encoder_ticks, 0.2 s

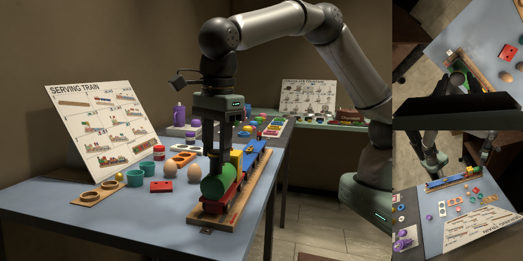R joints 4 37 36 75 -21 75 -172, 603 179 147, 0 0 -100, 41 -91 0, 44. Torso joints 394. Camera 742 759 318, -16 -97 -20, -99 16 1
2094,2465,2454,2902,1806,2903,87,44,394

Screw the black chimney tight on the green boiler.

2093,2464,2452,2903,1807,2902,91,28,394
